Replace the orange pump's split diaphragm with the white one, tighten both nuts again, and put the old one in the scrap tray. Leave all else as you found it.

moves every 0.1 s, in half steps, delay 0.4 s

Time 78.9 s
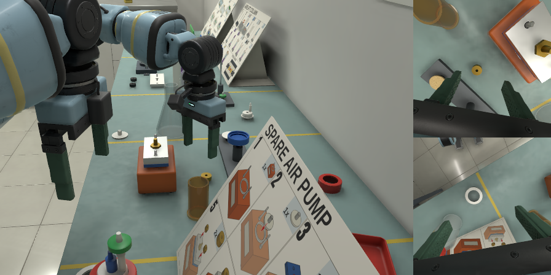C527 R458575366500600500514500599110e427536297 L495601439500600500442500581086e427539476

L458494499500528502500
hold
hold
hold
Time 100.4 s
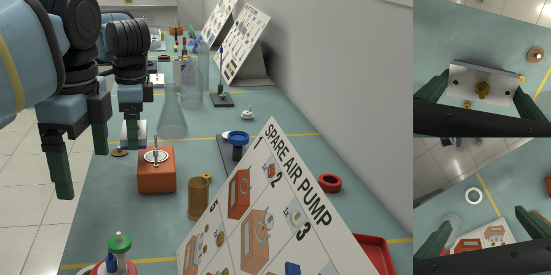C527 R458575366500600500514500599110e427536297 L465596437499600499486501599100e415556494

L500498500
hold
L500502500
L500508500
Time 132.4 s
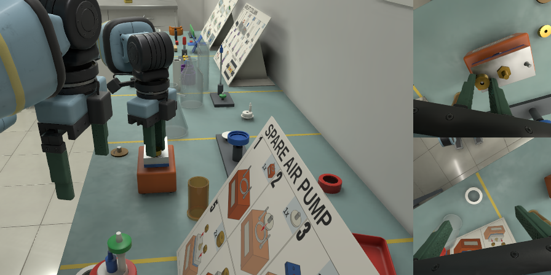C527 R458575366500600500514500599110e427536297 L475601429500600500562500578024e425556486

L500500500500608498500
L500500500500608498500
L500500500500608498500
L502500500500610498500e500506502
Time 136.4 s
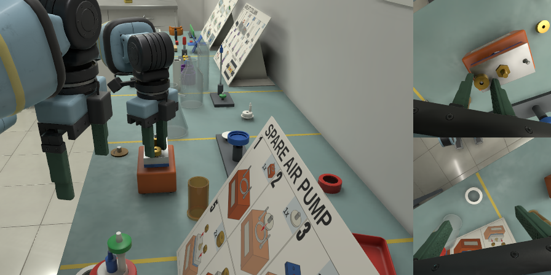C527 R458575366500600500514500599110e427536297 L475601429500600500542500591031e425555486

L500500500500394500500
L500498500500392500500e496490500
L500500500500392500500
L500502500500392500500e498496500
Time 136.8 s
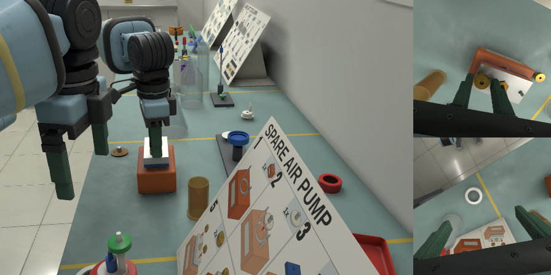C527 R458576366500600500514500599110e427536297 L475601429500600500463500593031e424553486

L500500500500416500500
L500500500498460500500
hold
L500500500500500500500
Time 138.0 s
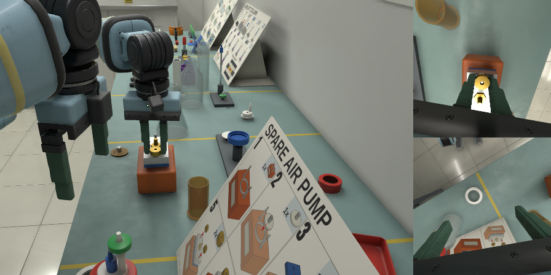C527 R458575366500600500514500599110e427536297 L475601429500600500400500500024e423551486

L500500500500604500500
L500500500500604498500
L500500500500606498500e502510502
L500500500500606498500
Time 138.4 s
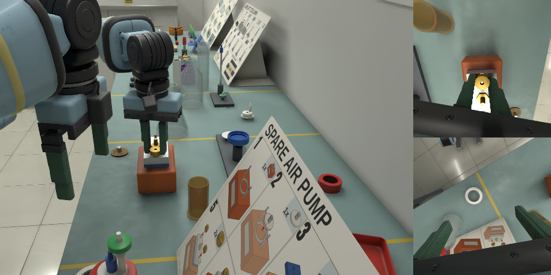C527 R458575366500600500514500599110e427536297 L475601429500600500403500523024e424551486

L500500500500604500500
L500500500500604498500e502510502
L500500500500606498500
L500500500500604500500
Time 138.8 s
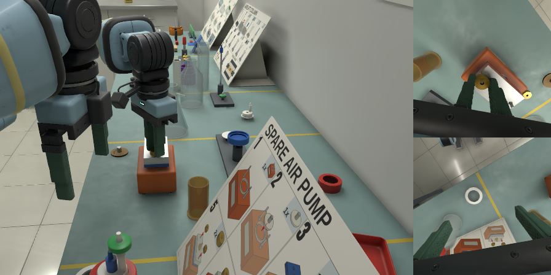C527 R458575366500600500514500599110e427536297 L475601429500600500447500585024e424553486

L500500500500604500500e504510500
L500500500500606500500
L500500500500606498500
L500500500500604498500e502506500
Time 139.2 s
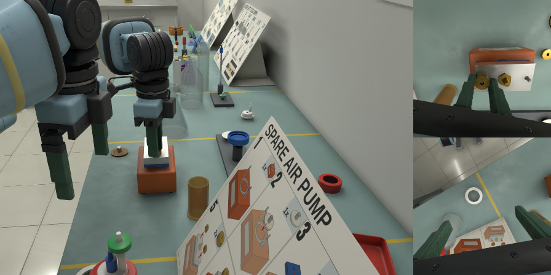C527 R458575366500600500514500599110e427536297 L475601429500600500522500598024e425555486

L500500500500606498500
L500500500500604498500
L500500500502606498500e504510500
L500500500500604498500
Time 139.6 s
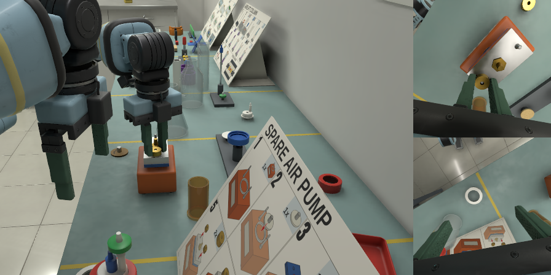C527 R458575366500600500514500599110e427536297 L475601429500600500584500554024e425556486

L500500500500606498500
L500500500500594498500
L500500500500578498500e500506502
L500500500500562498500
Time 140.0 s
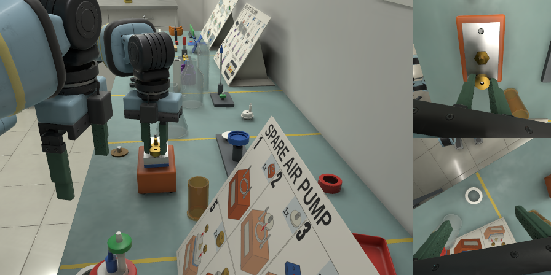C527 R458575366500600500514500599110e427536297 L475601429500600500598500478024e426557486

L500500500498552500500
L500500500498546500500
L500500500500542498500
L500500500500536498500e500508502
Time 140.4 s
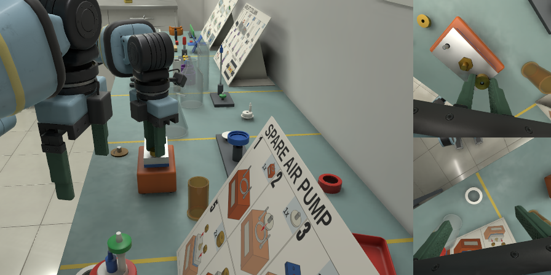C527 R458575366500600500514500599110e427536297 L475601429500600500556500417024e426559486

L500500500500530500500
L500500500500522500500
hold
L500500500
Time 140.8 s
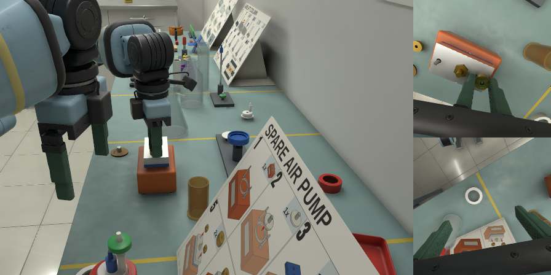C527 R458575366500600500514500599110e427536297 L475601429500600500527500404024e426559487

hold
hold
L500500500500510500500
L500500500500520500500
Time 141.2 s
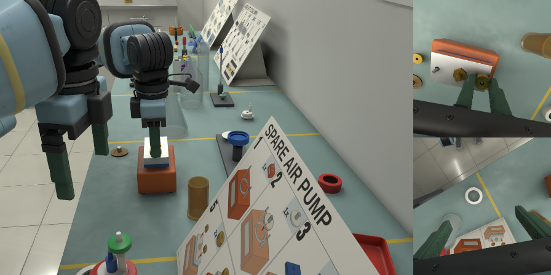C527 R458575366500600500514500599110e427536297 L475601429500600500516500401024e426560487

L500500500500522500500
L500500500500516500500
L500500500500510500500
hold
hold
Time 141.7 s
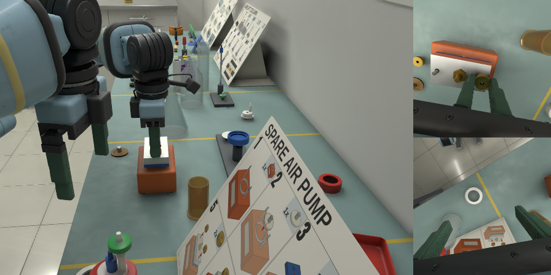C527 R458575366500600500514500599110e427536297 L475601429500600500509500400024e426560487

L500500500500516500500
L500500500500532500500
L500500500500534500500
L500500500500530500500
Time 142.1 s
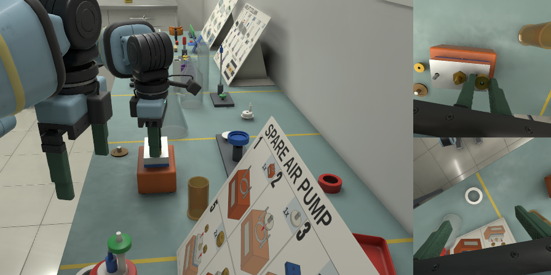C527 R458575366500600500514500599110e427536297 L475601429500600500501500400024e426560486

L500500500500518500500
hold
hold
L500500500500504500510
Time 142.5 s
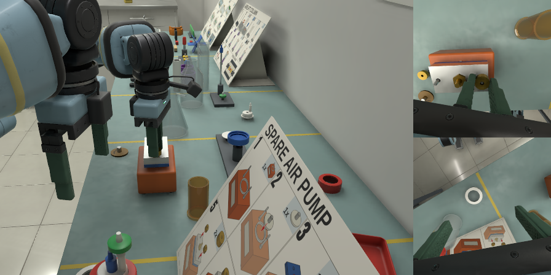C527 R458575366500600500514500599110e427536297 L475601429500600500485500401024e426559486

L500500500500502500509
hold
hold
L500484504500496500500
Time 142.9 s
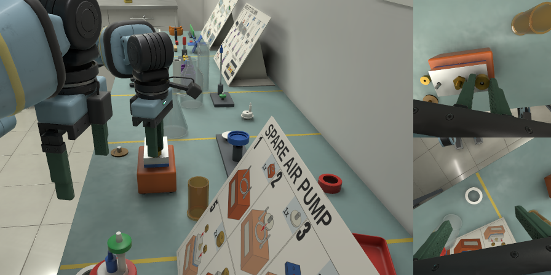C527 R458575366500600500514500599110e427536297 L475601429500600500478500402023e426559486

L498456508500488500500e498494500
L492450522500466500500
L485472546500436500500
L481492564500416500500
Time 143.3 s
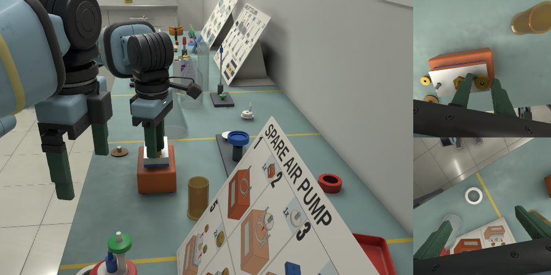C527 R458575366500600500514500599110e427536297 L475601429500600500477500403032e426559486

L481502570498408500500
L481504568500406500500
L479506568500408502500e458522531
L481510566500408502500e458524529
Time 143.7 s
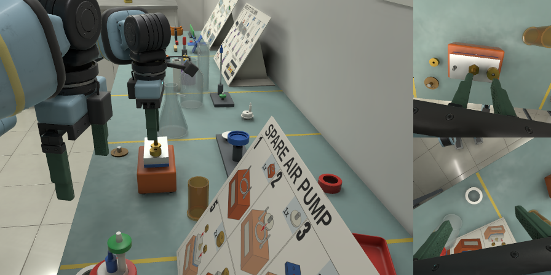C527 R458575366500600500514500599110e427536297 L473593436500600500512500401032e423558489

L481518566500408500500e454526529
L483528560500408500500
L485540552500408500500
L489552542500408502500
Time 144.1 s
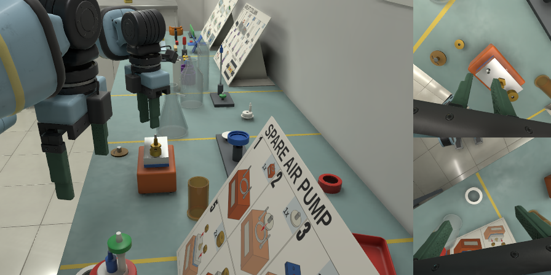C527 R458575366500600500514500599110e427536297 L469594451500600500573500431032e413561497

L492560532500408502500
L494560520500416500500
L496552508500430500500
L500534502500454500500
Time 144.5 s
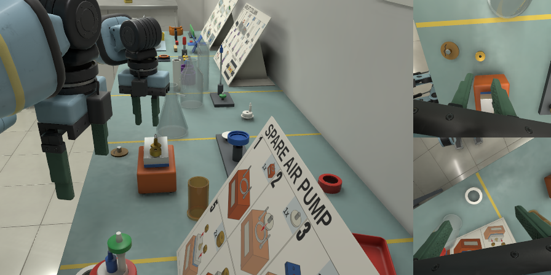C527 R458575366500600500514500599110e427536297 L465602463500600500600500494032e403567502

L500514500500480500500
hold
L500500500
L500500500500500500500
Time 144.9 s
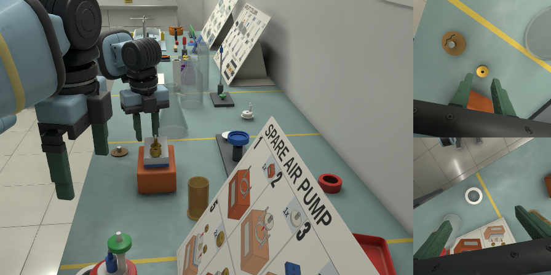C527 R458575366500600500514500599110e427536297 L464613467500600500587500549032e398571505

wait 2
L500518502
L500536502
L500538502
L500530500
L500520500
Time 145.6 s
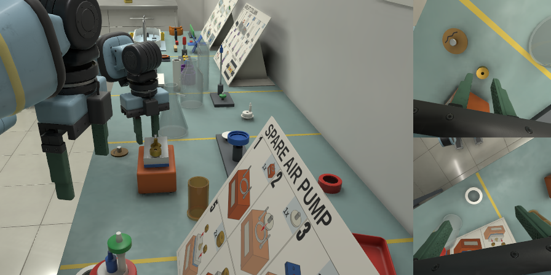C527 R458575366500600500514500599110e427536297 L464615467500600500585500553032e398571505

L500516500
hold
L500504500
L500500500
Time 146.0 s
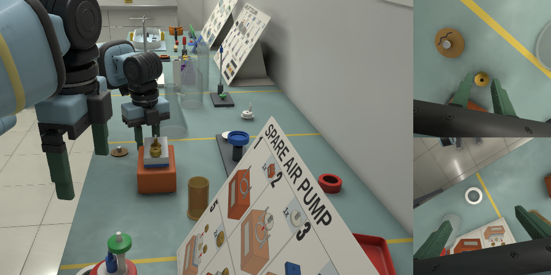C527 R458575366500600500514500599110e427536297 L464622467500600500585500553032e397572505

hold
L500500500500500500468
L500500500
hold
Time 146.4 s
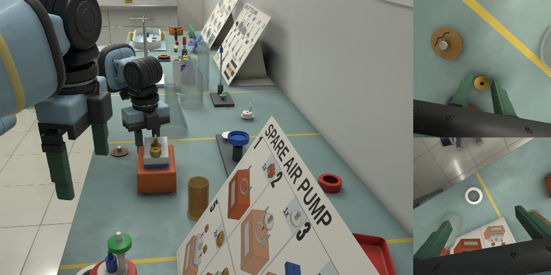C527 R458575366500600500514500599110e427536297 L464624467500600500585500553032e397573505

hold
hold
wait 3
L500496500
L500480500498496500500
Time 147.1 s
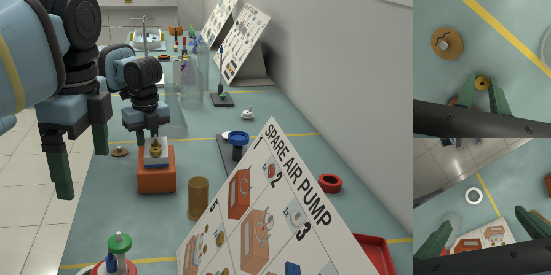C527 R458575366500600500514500599110e427536297 L464624467500600500585500553023e397573505

L500464500498486500500
L500456500500458500500
L500456498500430500500
L502456496500412502500
L502456494500406502500e514492496
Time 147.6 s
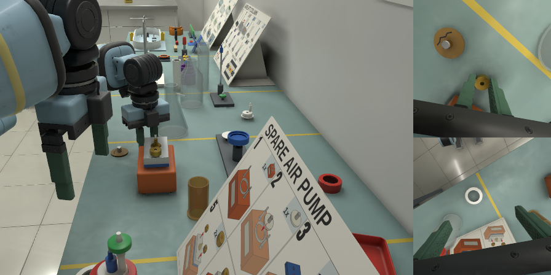C527 R458575366500600500514500599110e427536297 L464621468500600499583500555023e397573505

L504456492500406500500e518492494
L506456488500406500500e516490494
L508458484500404500500
L510462478498406502500
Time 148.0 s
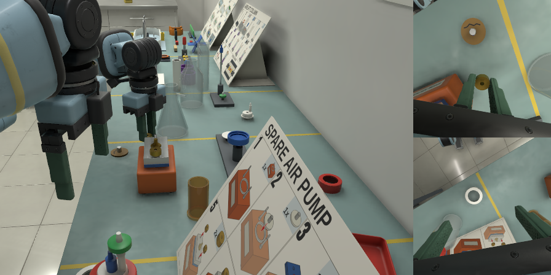C527 R458575366500600500514500599110e427536297 L464611467500600500543500590023e398570505

L514466472498404502500
L514474468500404500500
L515480464500404500500e532486484
L517484462498406500500
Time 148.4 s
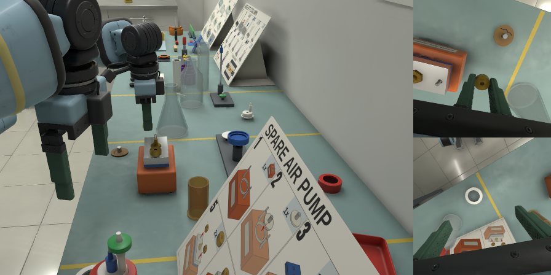C527 R458575366500600500514500599110e427536297 L465602464500600500474500597023e402568503

L517488462498406500500
L517490462500408500500
L514500468500420500500
L512506476498436500500
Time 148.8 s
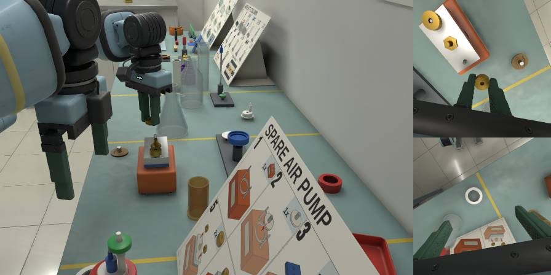C527 R458575366500600500514500599110e427536297 L469596457500600500417500556023e408564500

L506508488498464500500
L502502498500488500500
hold
L500500500
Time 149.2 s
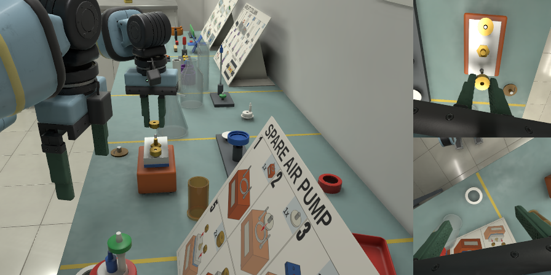C527 R458575366500600500514500599110e427536297 L472596449500600500400500496023e413560496

hold
L498506500
L498510500
L498512502
L498510500
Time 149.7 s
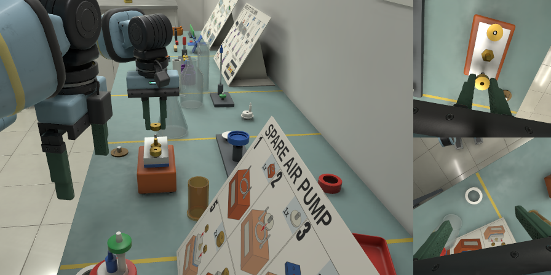C527 R458575366500600500514500599110e427536297 L473596448500600500401500486023e414559495

L500510500
L500510500
L500512500
L500512500
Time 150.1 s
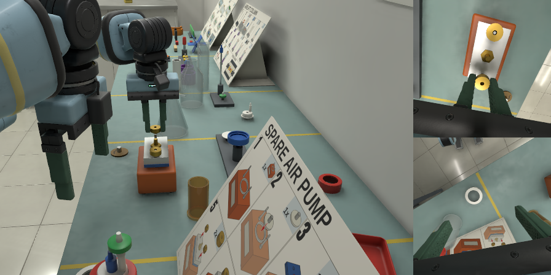C527 R458575366500600500514500599110e427536297 L472598448500600500401500486023e414560496

L500508500
hold
hold
L500506502500544500500e504512500
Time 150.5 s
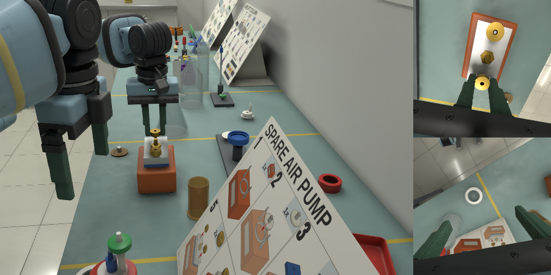C527 R458575366500600500514500599110e427536297 L472600448500600500401500486023e414560496

L500506502500588500500
L500506502500606500500
L500506502500608500500
L500506502500610498500
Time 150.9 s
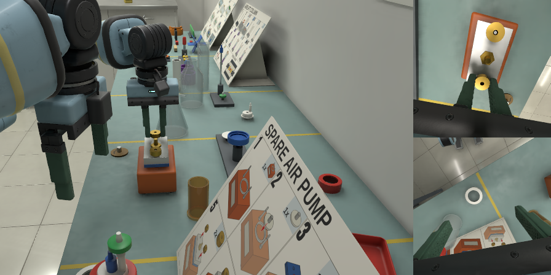C527 R458575366500600500514500599110e427536297 L472601448500600500401500489023e414560496

L500506502500608498500e502508500
L500504502502610498500
L500504502500608498500
L500504502500610500500
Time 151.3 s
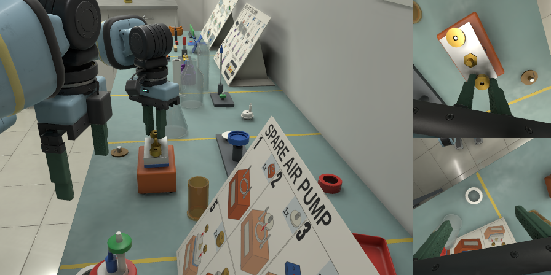C527 R458575366500600500514500599110e427536297 L472601448500600499428500570023e414561496

L500504502502608500500e500508502
L500504502500608498500
L500504502500608500500
L500504502502608500500
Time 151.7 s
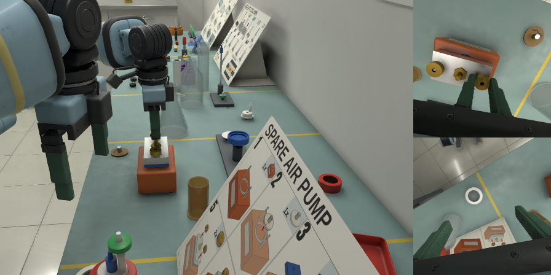C527 R458575366500600500514500599110e427536297 L472601448500600500491500600023e414562496

L500504502502610498500e502506500
L500504502502610498500
L500504502502610498500
L500504502502608498500e502508500
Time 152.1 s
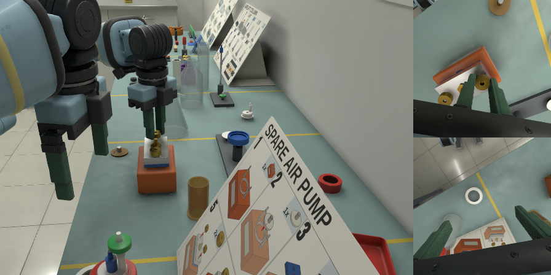C527 R458575366500600500514500599110e427536297 L472601448500600499572501569023e414562496

L500502502500608500500
L500502502500610500500
L500502502500610498500
L500502502500608498500
